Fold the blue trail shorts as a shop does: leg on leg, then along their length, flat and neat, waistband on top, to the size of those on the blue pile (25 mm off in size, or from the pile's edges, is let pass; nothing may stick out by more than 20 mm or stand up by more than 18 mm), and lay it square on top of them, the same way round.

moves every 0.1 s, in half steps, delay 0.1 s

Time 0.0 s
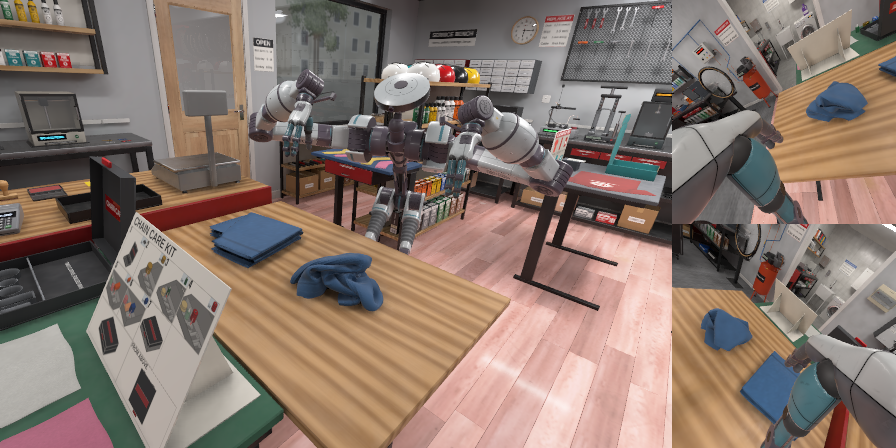C523 R472563570500600501462501407119t521486652i530630654m506630655e415559674 L601575515500600500537500593119t522514652i530370654m506370654e709578563

hold
B500501500
B501503498
B503506496
B505510494
B506514493
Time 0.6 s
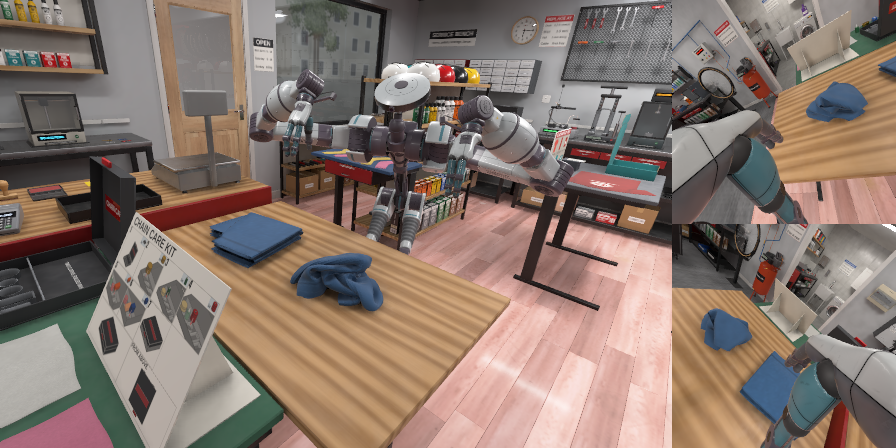C523 R472563570500600501462501408119t521486652i530630654m506630655e416559674 L601575514500600500537501593119t522514652i530370654m506370654e709578561

B507517492
B509519490
B510522488
B511524486
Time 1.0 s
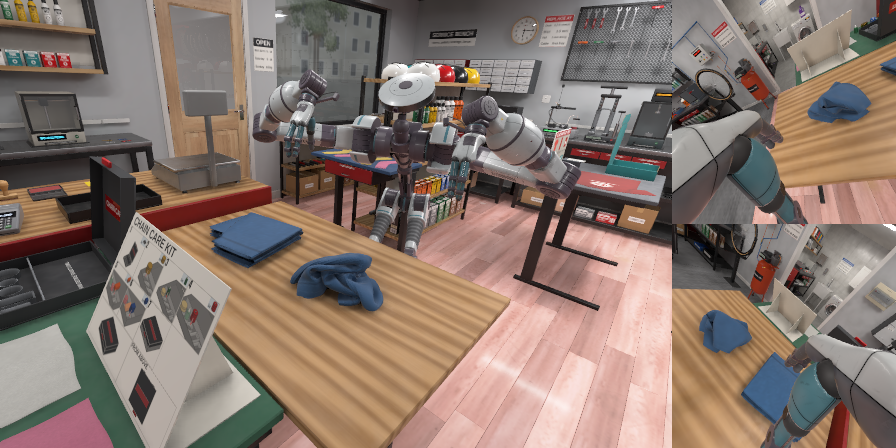C523 R474563567500600501460501408119t521486652i530630654m506630655e420560673 L602575509500600500540500592119t522514652i530370654m506370654e711578553

B513527485
B514529484
B515532483
B515533482
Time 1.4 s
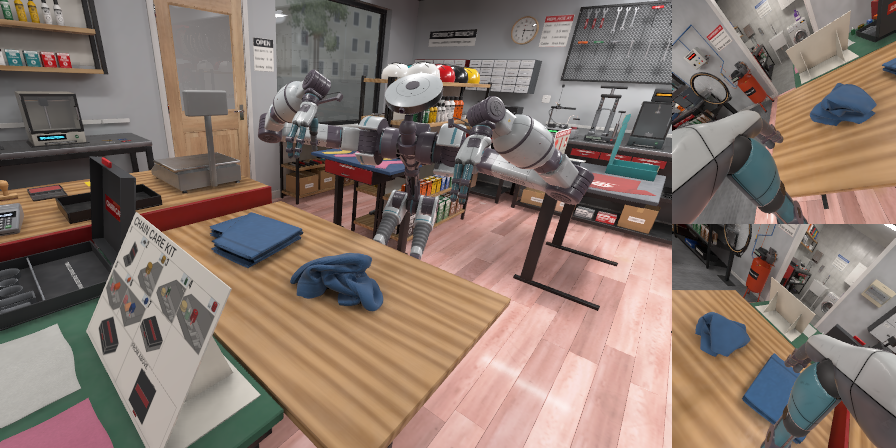C523 R477563563500600501456501410119t521486652i530630654m506630655e428560671 L602575499500600500544500590119t522514652i530370654m506370654e713578539

B516535481
B517536480
B518538479
B518538479
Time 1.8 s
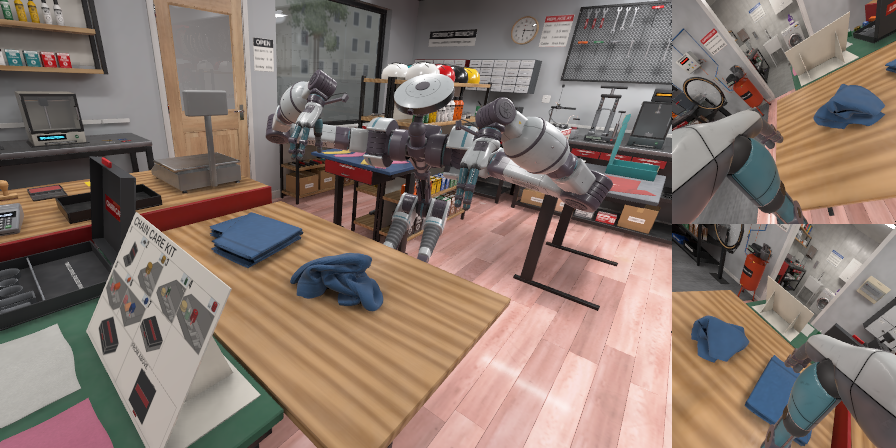C523 R481563558500600501451501413119t521486652i530630654m506630655e438560668 L602575487500600500549500587119t522514652i530370654m506370654e715578520

B518539479
B518539479
B518539478
B518539478
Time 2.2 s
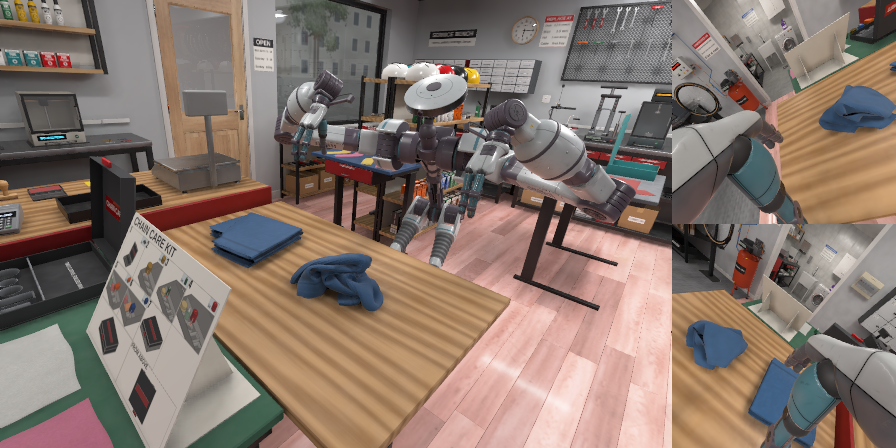C523 R485563551500600501445501416119t521486652i530630654m506630655e449560664 L601575472500600500554500584119t522514652i530370654m506370654e715578498

B518539479
B518538480
B518537480
B517535481
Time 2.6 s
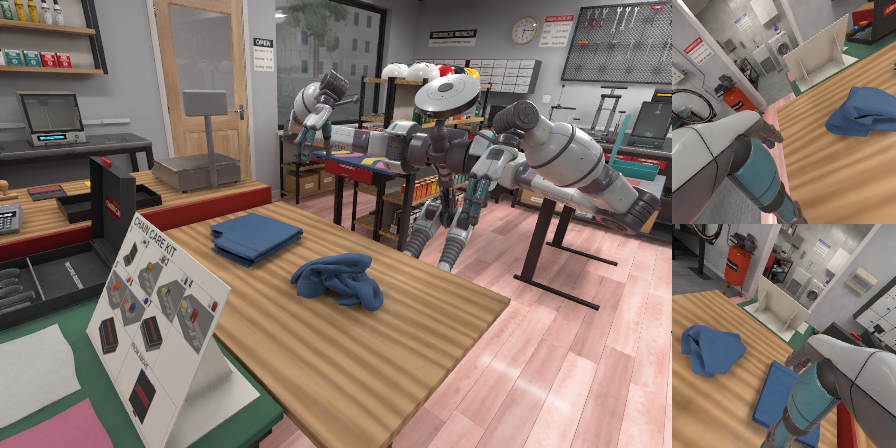C523 R488563545500600501440501420119t521486652i530630654m506630655e460560660 L599575459500600500559500580119t522514652i530370654m506370654e715578477

B516533481
B514532482
B513530484
B513528485
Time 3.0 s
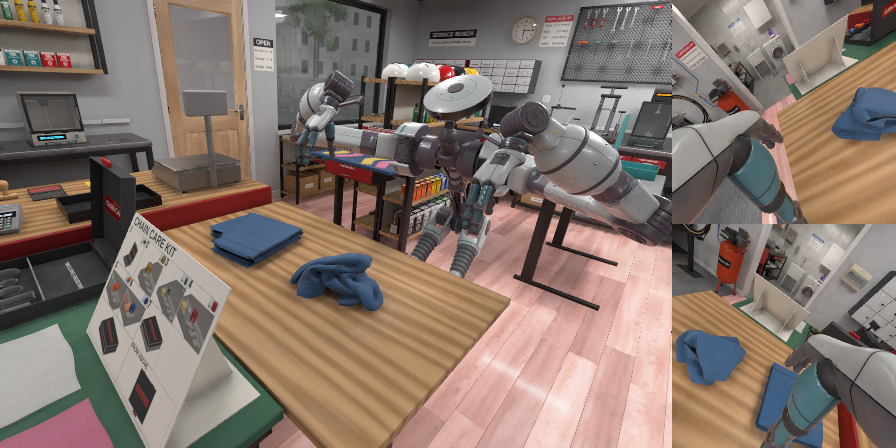C523 R490563539500600501435501424119t521486652i530630654m506630655e469559655 L596575446500600500564500577119t522514652i530370654m506370654e713578458

B512525486
B511523487
B509520489
B508517491
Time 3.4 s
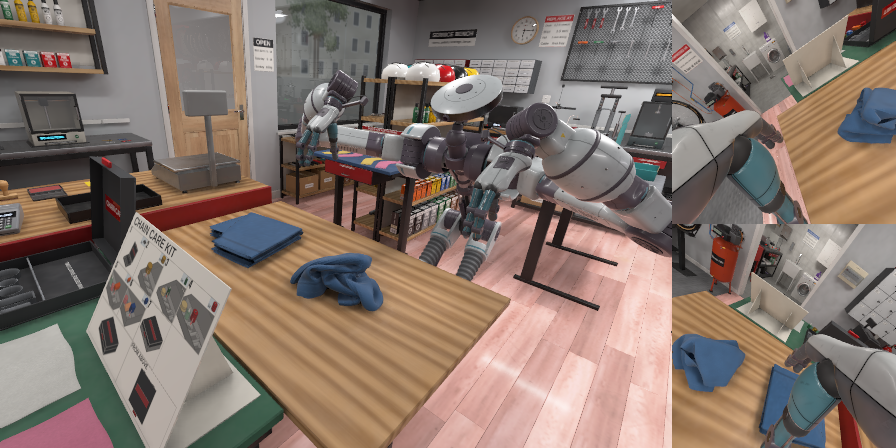C523 R492563534500600501432501426119t521486652i530630654m506630655e475560651 L594575437500600500567500574119t522514652i530370654m506370654e711578444

B506514493
B505511494
B503508496
B502504498
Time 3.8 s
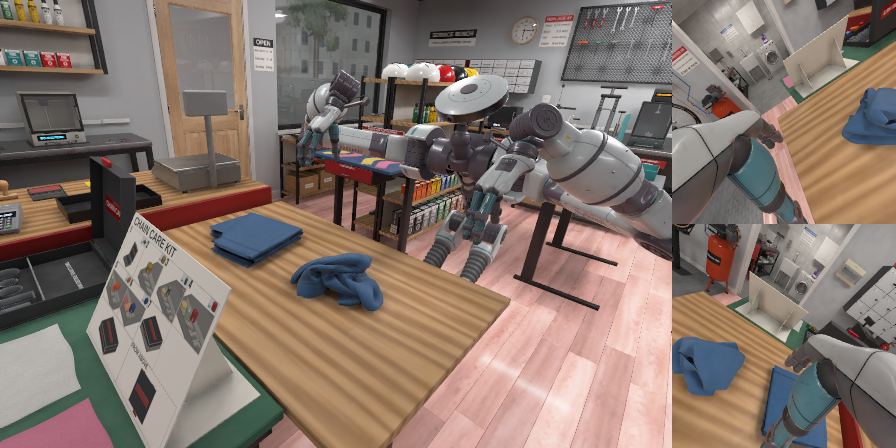C523 R493563531500600501431501428119t521486652i530630654m506630655e479559649 L593575432500600500569500572119t522514652i530370654m506370654e710578437

hold
hold
hold
hold
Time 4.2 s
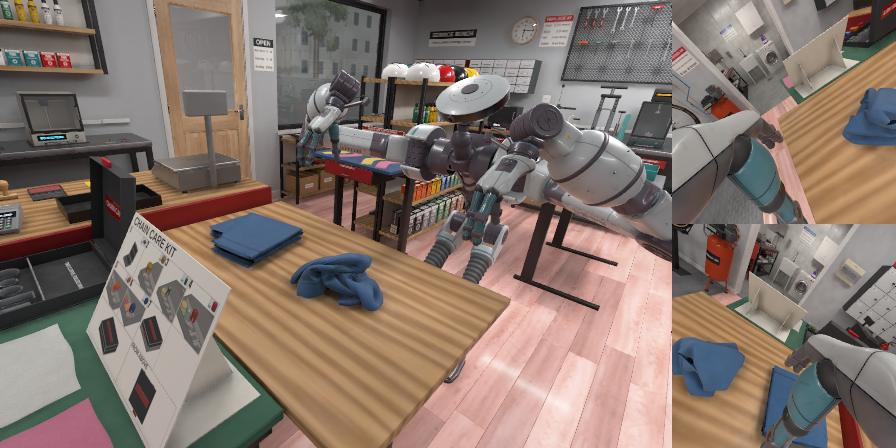C523 R493563531500600501430501428119t521486652i530630654m506630655e480559649 L592575432500600500569500572119t522514652i530370654m506370654e710578435

hold
L492500500500502500500t500498501i500502501m500503500
L480500500500504500500t500494501i500506501m500506500
L464502501500508500500t500491501i500509501m500509500
